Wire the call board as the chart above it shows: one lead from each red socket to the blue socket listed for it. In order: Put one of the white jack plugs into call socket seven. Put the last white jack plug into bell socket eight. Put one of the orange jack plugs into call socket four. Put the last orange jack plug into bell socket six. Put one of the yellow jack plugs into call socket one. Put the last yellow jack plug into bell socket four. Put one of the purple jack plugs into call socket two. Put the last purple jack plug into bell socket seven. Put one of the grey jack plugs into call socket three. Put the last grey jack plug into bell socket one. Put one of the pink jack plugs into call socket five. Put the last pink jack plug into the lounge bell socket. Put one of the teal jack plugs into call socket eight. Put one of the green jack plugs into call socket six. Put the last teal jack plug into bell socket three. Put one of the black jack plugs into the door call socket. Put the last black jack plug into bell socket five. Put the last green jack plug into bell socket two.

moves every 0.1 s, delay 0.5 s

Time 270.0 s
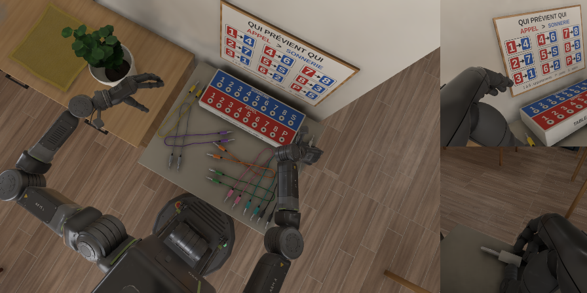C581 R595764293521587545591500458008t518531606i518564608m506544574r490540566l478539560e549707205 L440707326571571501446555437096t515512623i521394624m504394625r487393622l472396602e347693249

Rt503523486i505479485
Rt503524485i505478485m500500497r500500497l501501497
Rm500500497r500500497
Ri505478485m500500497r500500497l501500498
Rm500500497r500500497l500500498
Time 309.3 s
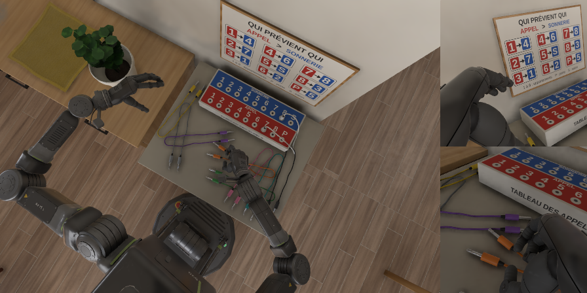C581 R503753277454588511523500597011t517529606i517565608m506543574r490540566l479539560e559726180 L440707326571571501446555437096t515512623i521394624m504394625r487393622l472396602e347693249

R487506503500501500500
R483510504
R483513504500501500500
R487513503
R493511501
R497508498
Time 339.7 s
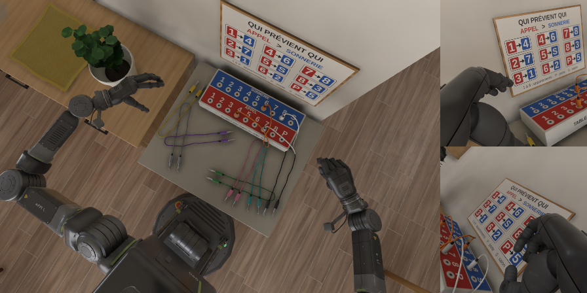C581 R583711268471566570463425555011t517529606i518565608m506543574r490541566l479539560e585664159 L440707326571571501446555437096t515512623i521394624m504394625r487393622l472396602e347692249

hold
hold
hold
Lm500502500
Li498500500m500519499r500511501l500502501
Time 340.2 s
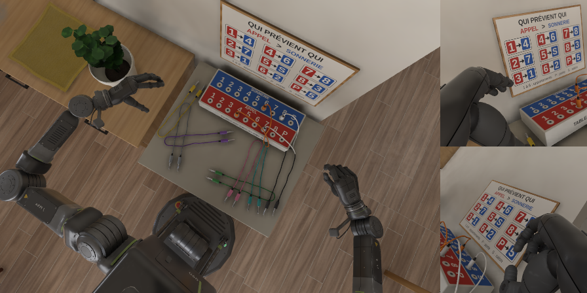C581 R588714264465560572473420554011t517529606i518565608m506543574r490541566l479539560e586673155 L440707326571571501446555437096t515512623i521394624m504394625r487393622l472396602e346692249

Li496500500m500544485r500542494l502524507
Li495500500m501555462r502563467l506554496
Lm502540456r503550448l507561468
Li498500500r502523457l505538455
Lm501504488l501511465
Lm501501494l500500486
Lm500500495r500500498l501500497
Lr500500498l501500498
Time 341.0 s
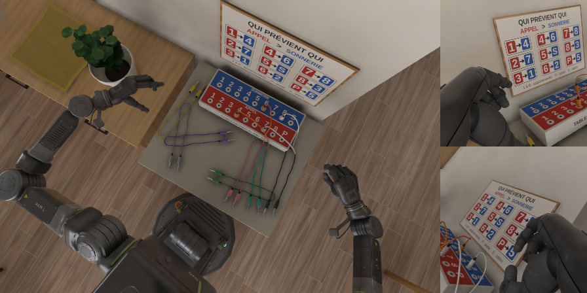C581 R588714264465560572473420554011t517529606i518565608m506543574r490541566l479539560e586673154 L440706326571571501446555437086t515512623i518395624m504428617r487423620l473411608e347692249

L501499499499501502500r500500498
L501500498498501503500r500500498
L502502497497501505500l500500499e501496504
L503503497495502507500
L503505497494502510500r500499499l500499499
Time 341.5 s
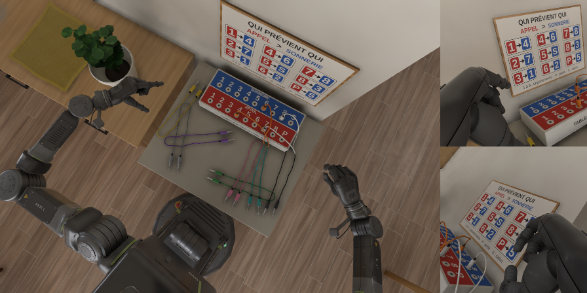C581 R588714264465560572473420554011t517529606i518565608m506543574r490541566l479539560e586673155 L440706326571571501446555437072t515512623i515395624m506456577r490461570l478462563e346692249

L503507497492501512500
L504508497491500514500r500499499
L504509498490499516500
L504511500490497518500
L505512502490494519500
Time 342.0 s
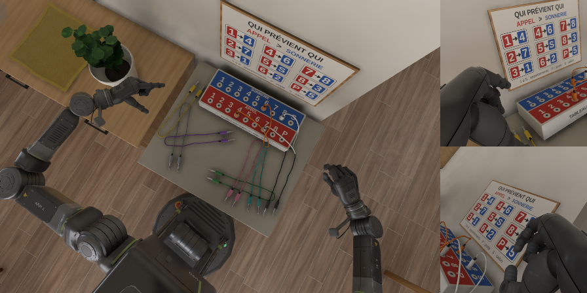C581 R588714264465560572473420554011t517529606i518565608m506543574r490541566l479539560e586673154 L440708325565575496441548435072t515512623i515394624m506456574r490461568l479462561e347690251

L506513504490491519500
L507513506491489519500
L509513508493486519500
L511513511496482518500
R500499499e499500500 L513512513498479515500e525498524
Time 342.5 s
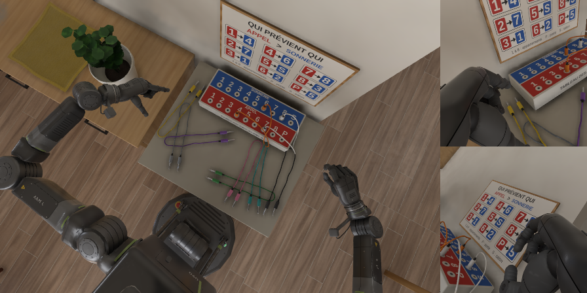C581 R588714264465560572473420554011t517529606i518565608m506543574r490541566l479539560e586673154 L441714324543588482432519429072t515512623i515394624m506456574r490460566l479461560e350681259

Re499500500 L515511515500477512500e527506524
L517512515502475510500e529511523
L519511516505473507500e529512521
L519510516507472503500e529519518
L519507515509472500500e526521514
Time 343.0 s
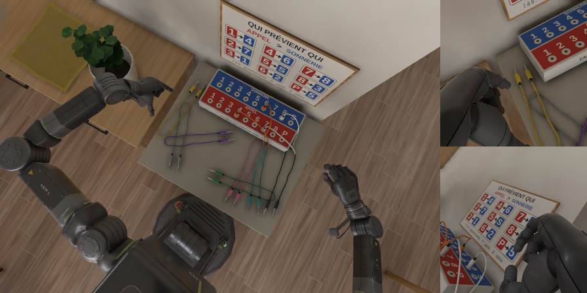C581 R588714264465560572473420554011t517529606i518565608m506543574r490541566l479539560e586673154 L444722328517595475450486414072t515512623i515394624m506456574r490460566l479461560e361675272

L517509512510472497500e527523512
L516508511510472494500e525525509
L513507510510473492500e523526506
L510506508510474491500e520526503
L507506506510475491500e518526501
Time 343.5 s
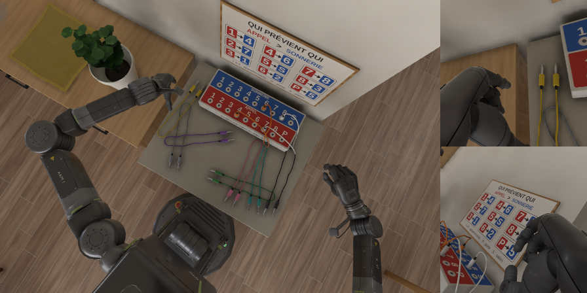C581 R588714264465560572473420554011t517529606i518565608m506543574r490541566l479539560e586673154 L453728337512598485497485401072t515512623i515394624m506456574r490460566l479461560e375681284

L504505505509477491500e516524499
L501505503508479491500e513522498
L500505502507482491500e511519497
L499505501506485493500e509517497
L497502501505488495500e507513497
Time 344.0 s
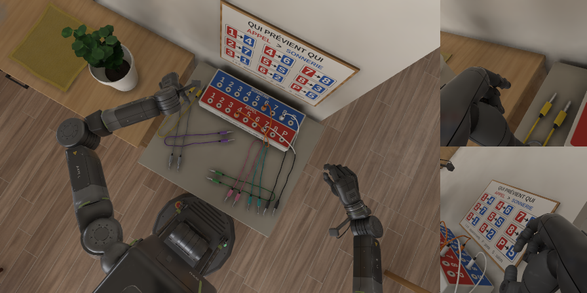C581 R588714264465560572473420554011t517529606i518565608m506543574r490541566l479539560e586673154 L461733345523597511545499411072t515512623i515394624m506456574r490460566l479461560e388694288

L497502500503491496500
L498501499502494497500
hold
hold
L500500500t500498500i500501500
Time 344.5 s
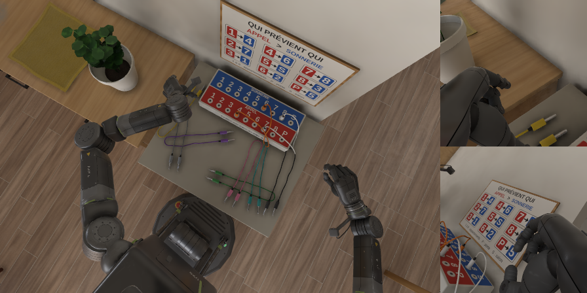C581 R588714264465560572473420554011t517529606i518565608m506543574r490541566l479539560e586673154 L462736348530590533573501432072t515512623i515394624m506456574r490460566l479461560e394705287

L499502501501500501500t500493502i500507502
L499503501501499502500t500488501i500511501
L498504500501499502500t500487500i500515498
L498505501502499502500t500489497i500512495
L498506501502499502500t500494496i500504497
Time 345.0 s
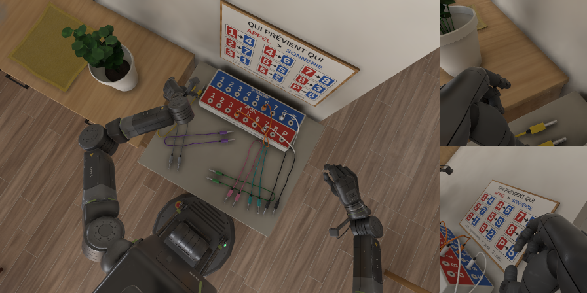C581 R588714264465560572473420554011t517529606i518565608m506543574r490541566l479539560e586673154 L462737348530587540581500441072t515512623i515395624m506456574r490460566l479461560e395708286

L498507501501498502500t500496496i500501498
L498507501501498502500t500495502i500505500m500500499r500500499l500500499
L498506501502499502500t500501502i500501499m501500500
L498506501502499501500t498500498
L498506502502498501500t497501496m500500501
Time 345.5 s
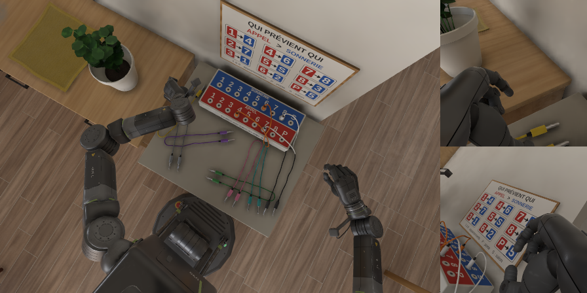C581 R588714264465560572473420554011t517529606i518565608m506543574r490541566l479539560e586673154 L461740349526586543581504442046t515495623i516413622m506456574r490460566l479461560e396709286

L498505502502498502500t498500497
L498505501501499502500t501501499r500500501
L498504500501499502500
L499503500
L499502500
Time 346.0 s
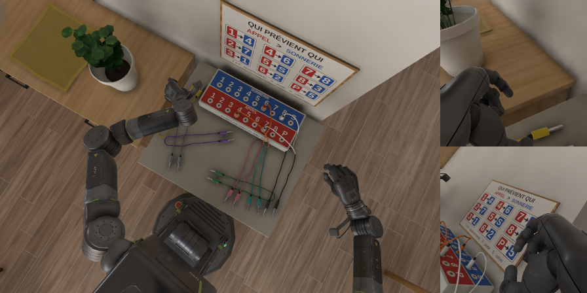C581 R588714264465560572473420554011t517529606i518565608m506543574r490541566l479539560e586673154 L460744350522586546583508445043t514493621i515414621m507456574r490460566l478461559e397710285

hold
hold
hold
hold
hold
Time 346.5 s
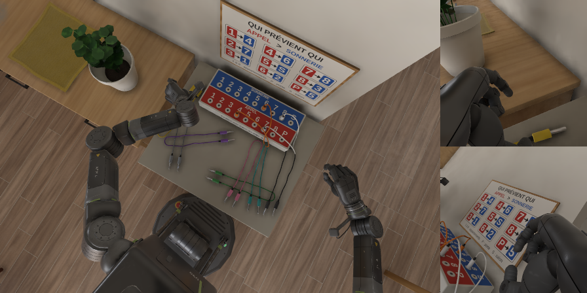C581 R588714264465560572473420554011t517529606i518565608m506543574r490541566l479539560e586673154 L459747351519586548584512446044t515493619i515413621m506456575r490460566l478461559e399712285

L499499499
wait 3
L501503504
L503509508
L505514512
L506516513
L506516512
L504515508501500500500
L502512504
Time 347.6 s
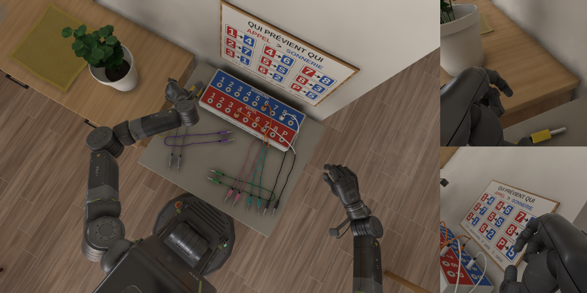C581 R588714264465560572473420554011t517529606i518565608m506543574r490541566l479539560e586673154 L459748353519586548584511446044t515493619i515413621m506456575r490460566l478461559e399712285

L499510501
L496505502
L493501503
L492498505
L493498504
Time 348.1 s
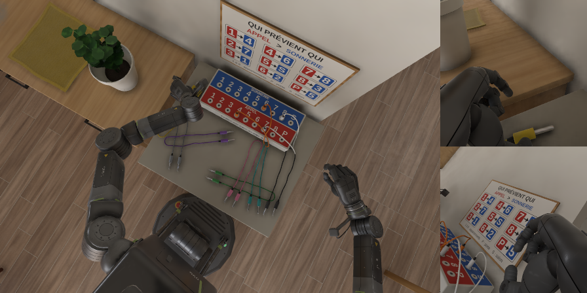C581 R588714264465560572473420554011t517529606i518565608m506543574r490541566l479539560e586673154 L462757359519586548584512446044t515493619i515413621m506456575r490460566l478461559e405715285

L495496502
L498493499499501499500t500498497i499502495
L500490496498501498500t501492489i500508488
L501489493498502498500t501488488i501511488e494493502
L500490491498502497500t502489491i502511493
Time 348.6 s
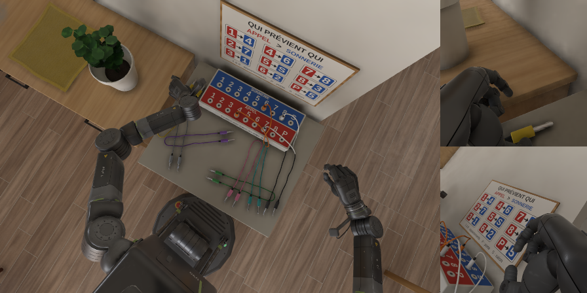C581 R588714264465560572473420554011t517529606i518565608m506543574r490541566l479539560e586673154 L460759361519586548584512446044t515494619i515413621m506456575r490460566l478461559e404716284

L498492489498502497500t501490496i501510498
L496495487498502497500t502490499i501505500
L496496488498502497500t501492500i501505500
L496498489498502498500t500499500i501503499r500500499
L496499490498502498500t500497497i502511495m500500497r500499498l501500499
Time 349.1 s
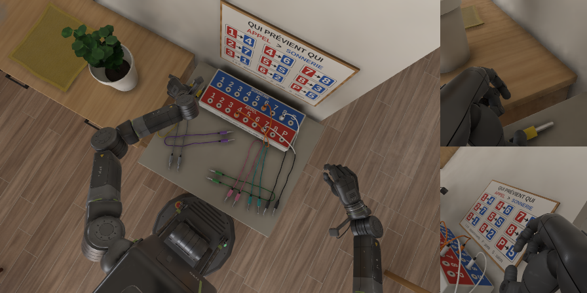C581 R588714264465560572473420554011t517529606i518565608m506543574r490541566l479539560e586673154 L460755359522586546583508444029t516483608i516424609m506456575r490460566l478461559e402714285

L496500492t500502500i500502500m500500499r500499500l500500501
L497500494499501499500t500499500r500500501l500500501
L498500496t501492498i501506499m500500499r500500499l500500499
L499499498500500499500t500499501i500499501m500500501r500501500l501500500
L500499499t500501501i499498501
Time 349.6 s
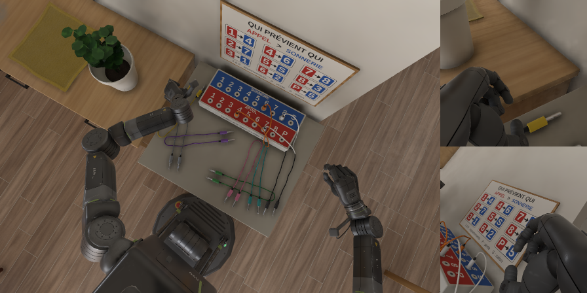C581 R588714264465560572473420554011t517529606i518565608m506543574r490541566l479539560e586673154 L458754353528587541581502441013t517473606i518433607m506456574r490460566l478461559e395713284

Lr500500501l500500501
L501499500
L505502504500497500500
L509506509500494500500
L512510512500493500500
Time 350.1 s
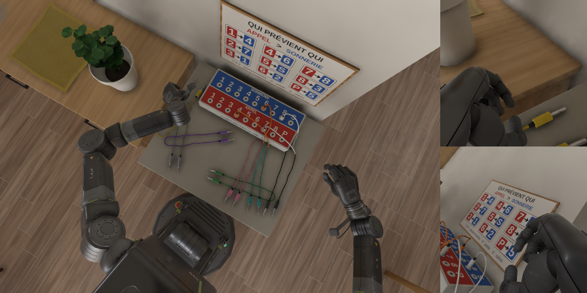C581 R588714264465560572473420554011t517529606i518565608m506543574r490541566l479539560e586673154 L457754351530587540580500440007t518469606i518438607m506456573r490460566l479461559e392712283

L512512512500494500500
L509512509
L505512505
L501512502
L500512499500499500500e504502500
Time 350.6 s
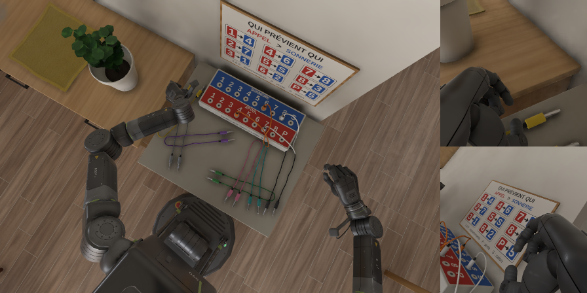C581 R588714264465560572473420554011t517529606i518565608m506543574r490541566l479539560e586673154 L460756354528587542584500445011t517471606i517435608m506456574r490460566l478461560e397714283

L499507499
hold
hold
Lt500497500i500502500
Lt500495500i501505500
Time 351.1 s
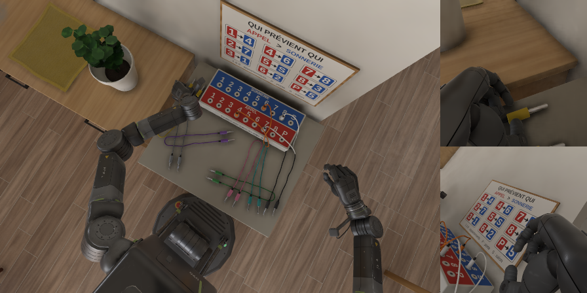C581 R588714264465560572473420554011t517529606i518565608m506543574r490541566l479539560e586673154 L463764358526587543586500449011t517471606i517435608m506456574r490460566l478461560e405718283

hold
Li500504500
Li500504500
Lt499502501i500504501
Lt500498499i501504499
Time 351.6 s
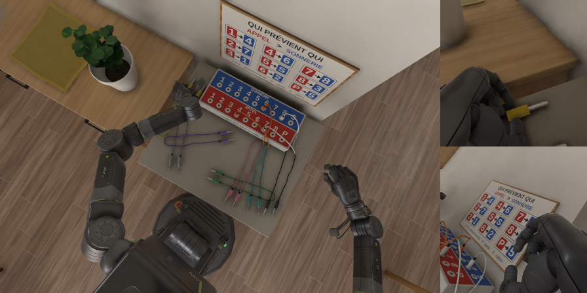C581 R588714264465560572473420554011t517529606i518565608m506543574r490541566l479539560e586673154 L463764358526587543586500449009t518470606i518436607m506456574r490460566l478461560e405717284

Lt501487493i503512493m500500498r500500497l501500498
L500502499t502477486i504520486m500500497
Lt502475485i503521485m500500497r500500497l501500497
Lm500500497r500500497
Lm500500497r500500497l501500497
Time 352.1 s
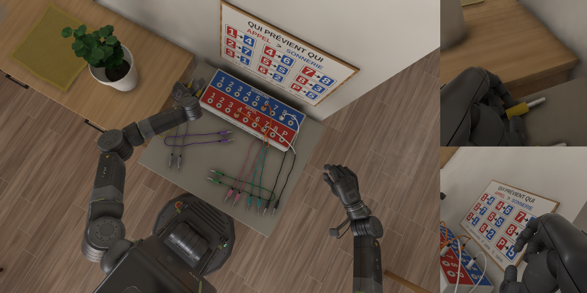C581 R588714264465560572473420554011t517529606i518565608m506543574r490541566l479539560e586673154 L463764358525587543586500449004t518468606i518441608m506456574r490460566l478461560e406717284

Lm500500497r500500497
Li504522485m500500497r500500497l500500498
Lm500500497l500500498
L498501499500501501500m500500497r500499497l500500498
L498498500498504502500
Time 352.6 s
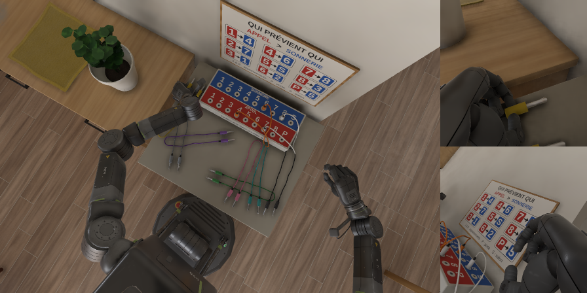C581 R588714264465560572473420554011t517529606i518565608m506543574r490541566l479539560e586673154 L464764358526587543586500449000t517464605i519443607m506456570r490460562l479461556e406717284

L499494500496507503500m500499498l500499499
L499489500494510504500
L500485500493513505500t503481488i504519487m500499498r499499499l500499499
L501483500492515506500t503485491i503516490m500499497r499499498l500499498
L502483500492515507500t502490495i502512494
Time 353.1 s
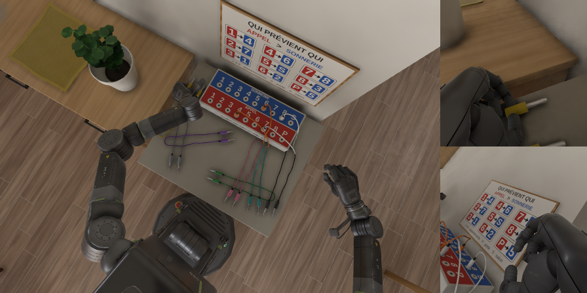C581 R588714264465560572473420554011t517529606i518565608m506543574r490541566l479539560e586673154 L464764358525587543585500448000t517464605i519442607m506456565r491460558l479461553e406717284

L502483500493515508500i502511494m500500499r500499499l500499499
L502483500493516508500m500500501r500498500l500499500
L503483499493516508500
L503484498494515509500
L504484498495515510500
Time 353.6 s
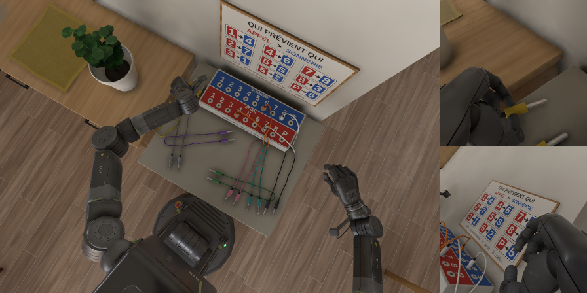C581 R588714264465560572473420554011t517529606i518565608m506543574r490541566l479539560e586673154 L464759357525594525572500430001t517465605i518442607m506455562r490459556l478459551e403713286

L504484498495516510500
L504484498496516510500
L504484497497516510500
L505484497497516510500e506487505
L506484497497515510500
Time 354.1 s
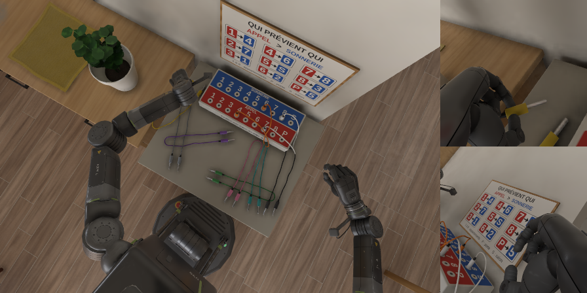C581 R588714264465560572473420554011t517529606i518565608m506543574r490541566l479539560e586673154 L465751357513599508549500413002t517465605i518442608m506454562r490457556l478458551e403707289

L506484496498515511500
L506486495499516511500
L506485495500516510500
L507486495500515510500
L507486494501515511500
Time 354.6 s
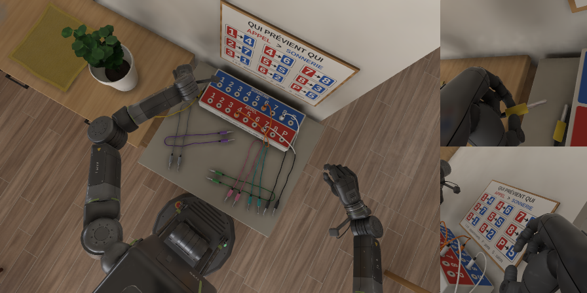C581 R588714264465560572473420554011t517529606i518565608m506543574r490541566l479539560e586673154 L467742356495600499521500402002t517465605i518442608m506454562r490457556l478458551e405701291

L507486494502516511500
L507487493502516511500
L508487493503515510500
L508487492503515510500
L508488492504516510500
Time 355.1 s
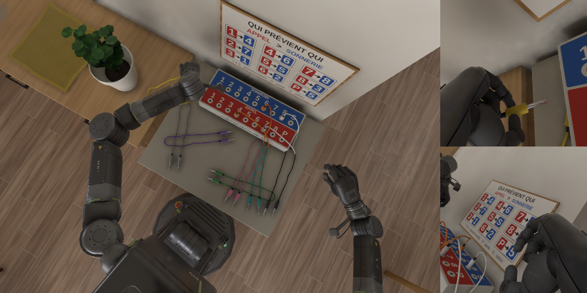C581 R588714264465560572473420554011t517529606i518565608m506543574r490541566l479539560e586673154 L470735354475597502492500400002t517465605i518442608m506454562r490457556l478458551e408696293

L509488491505516510500
L509490491505515510500
L509491490505515509500
L509491490506516509500e498494501
L509492490507516508500e497494501
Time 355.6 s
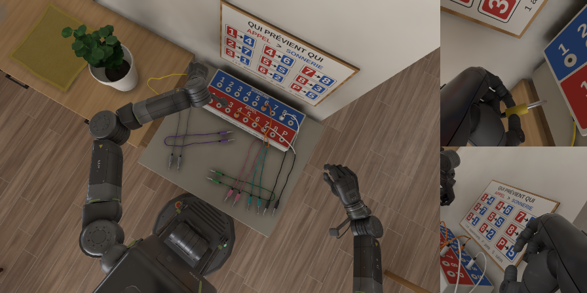C581 R588714264465560572473420554011t517529606i518565608m506543574r490541566l479539560e586673154 L474728351459590516464500407002t517465605i518442608m506454562r490457556l478458551e410693294

L510494489507515508500
L511496489507515507500
L511498488508516507500
L510502489509516507500
L509506489509516506500
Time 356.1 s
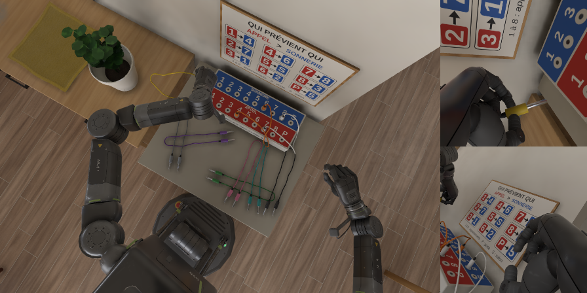C581 R588714264465560572473420554011t517529606i518565608m506543574r490541566l479539560e586673154 L479723347451579538438500422002t517465605i518442608m506454562r490457556l478458551e410691294

L507510491509515506500
L504512493509515505500
L501514495510516504500
L499515497510515504500
L498514498509514503500t501488494i502512492
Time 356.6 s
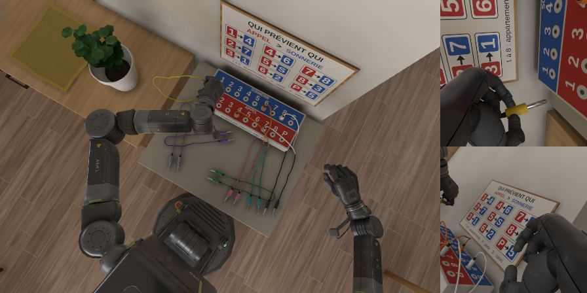C581 R588714264465560572473420554011t517529606i518565608m506543574r490541566l479539560e586673154 L485722342457564563418500443002t517465605i518442608m506454562r490457556l478458551e408691294

L498512499508512502500t501490495i502511493
L498509499506510501500
L498507498505508501500i498510494
L498503499e497497500
Le500497501
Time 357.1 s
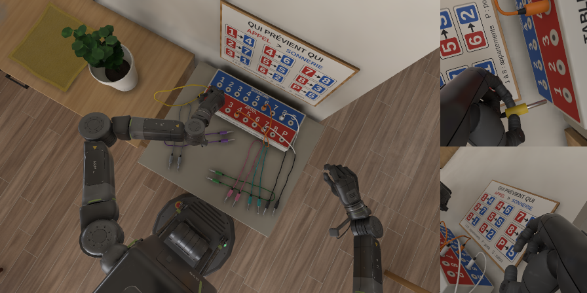C581 R588714264465560572473420554011t517529606i518565608m506543574r490541566l479539560e586673154 L488729340472548583405500468002t517465605i519442608m506454562r490457556l478458551e401694292

hold
hold
L501499499495500497500
L501501499492500494500
L500503500494500495500
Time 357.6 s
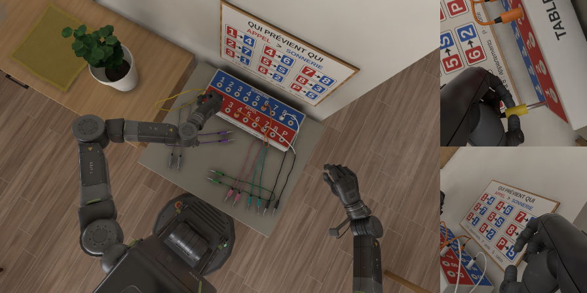C581 R588714264465560572473420554011t517529606i518565608m506543574r490541566l479539560e586673154 L487733340483540590402500481002t516465606i518443607m506454562r490457556l478458551e395695290

L499506499
L499507499
L499507499
hold
hold
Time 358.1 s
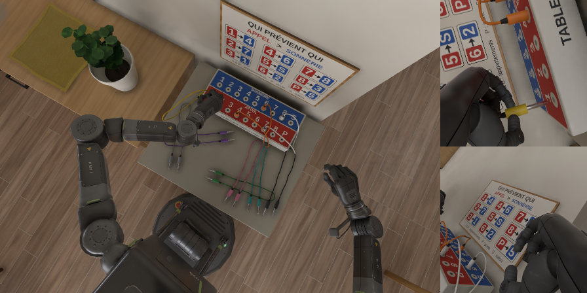C581 R588714264465560572473420554011t517529606i518565608m506543574r490541566l479539560e586673154 L488734340485547587402504481002t516465606i518443607m506454562r490457556l478458551e395694290

L500499499
hold
hold
L499501499
L499504499
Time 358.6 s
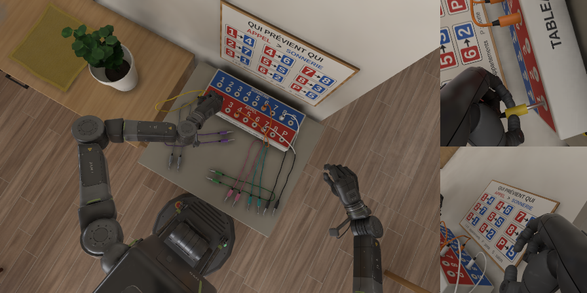C581 R588714264465560572473420554011t517529606i518565608m506543574r490541566l479539560e586673154 L488737340486548587402504481002t516465606i519443607m506454562r490457556l478458551e394696290

L499507499
L499508499
L498509499t503488494i502511494
L497511499t504485492i503514492
L497510499t504483490i504516490
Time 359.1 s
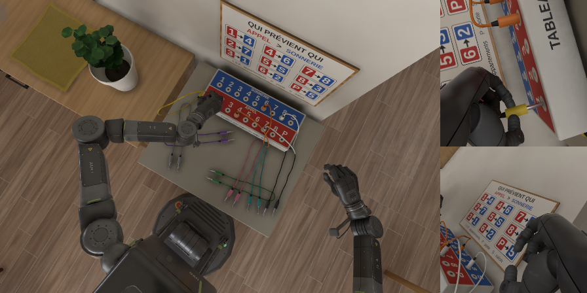C581 R588714264465560572473420554011t517529606i518565608m506543574r490541566l479539560e586673154 L488738340486548587402504481002t516465606i519443607m506454562r490457556l478458551e394696290

L497512499t504481489i504518489
L497515499t505479487i505520487
L496517499t506477485i505522485
L496513499
L496509499
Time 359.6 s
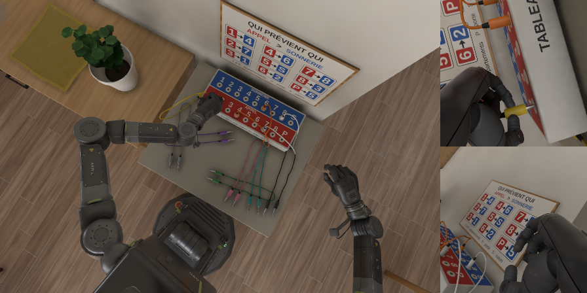C581 R588714264465560572473420554011t517529606i518565608m506543574r490541566l479539560e586673154 L487741340486547587402505481002t516465605i518443607m506454562r490457556l478458551e395698290

hold
hold
hold
hold
hold
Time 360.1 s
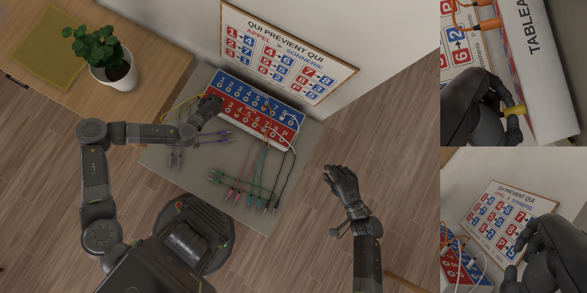C581 R588714264465560572473420554011t517529606i518565608m506543574r490541566l479539560e586673154 L487744340486547587402506481001t515464605i518442607m506454562r490457556l478458551e395699289

L498504499
L499499499t505483490i504518489
L500498499t501494497i501507497
Lt499500500i500499500
Lt499501500
Lt500502500i500499500
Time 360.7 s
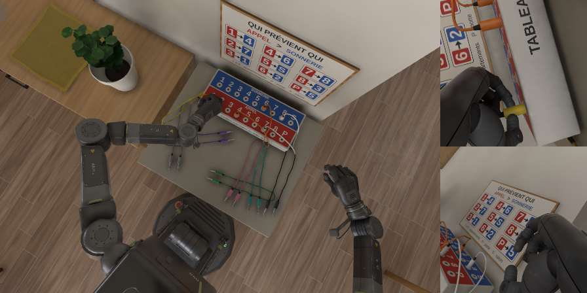C581 R588714264465560572473420554011t517529606i518565608m506543574r490541566l479539560e586673154 L487744340486547587402506481001t515464605i518442607m506454562r490457556l478458551e395699289

Lt500502499i500499499
L499499500t500505499i499495499m500501502r500501501l500501501
Lt501506500i499494500m500502506r500501502
Lt501504501m500502507r500502506l501502505
Lt502501501i500499500m500501507r500501504l501501504
L500498498t501503501i500497500m500500506r500503504l501501506
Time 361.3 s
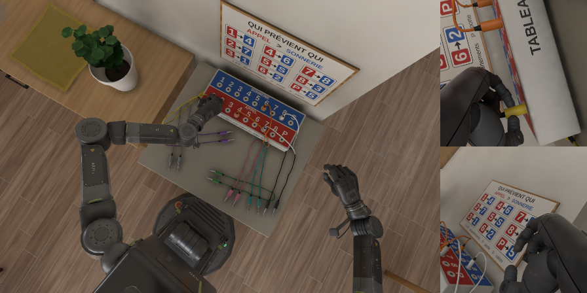C581 R588714264465560572473420554011t517529606i518565608m506543574r490541566l479539560e586673154 L487744340486548587402504481004t515466606i518440608m506454562r490457556l478458551e395699289

L501492490t500508501i499491500r500501505
L502483482t498512503i498486503l500501504
L502471478499499500500t497516510i498484511m500500501r500499503l500500502e500489503
L501463479498497500500t499515515i499486517m500500501e503485505
L499458484494491498500t502517514i500485513e509485506
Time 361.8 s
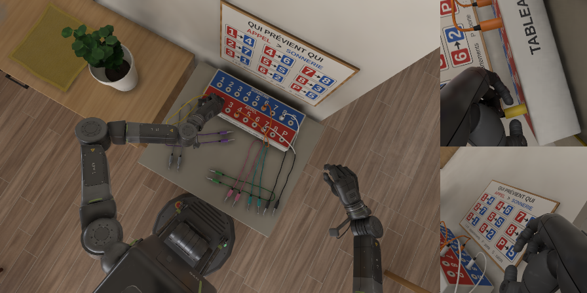C581 R588714264465560572473420554011t517529606i518565608m506543574r490541566l479539560e586673154 L487744340486548587402504481012t517472606i517434607m506457570r490459561l478460555e395699289

L497458490490484497500t502518508i500484506e516486508
L495463495488480496500t501516502i500485500
L493472498487479496500t499510499
L491476501487479494500t498505499
L489480503488479493500
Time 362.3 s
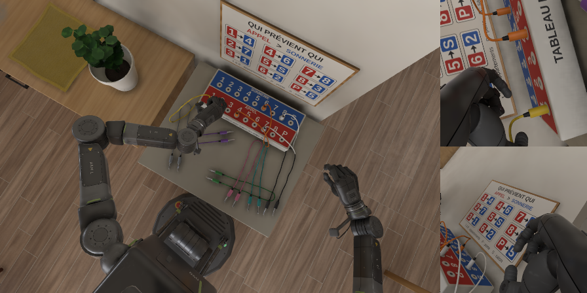C581 R588714264465560572473420554011t517529606i518565608m506543574r490541566l479539560e586673154 L488733332484549586402504479040t515490617i515414620m506457574r490460566l478461560e395695290

L487482505489479492500
L485484507490479491500t500501500
L483488509491479490500
L481493510491479489500
L481497511492479488500
